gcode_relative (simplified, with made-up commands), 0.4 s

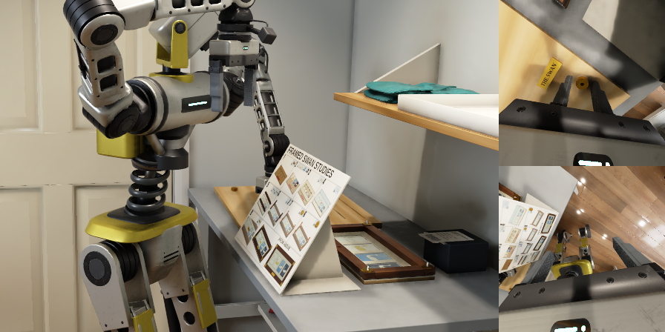R 303 -157 435, 0 0 -100, 0 -100 0, 110. L 97 429 36, 1 0 -100, -43 -90 0, 35. Base. Camera 1039 -1373 600, -49 85 -20, 86 50 3

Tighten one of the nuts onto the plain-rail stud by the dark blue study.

T2 G91 G1 X0.0 Y-0.1 Z-0.4 A0.3 B0.4 C0.0 S12.4
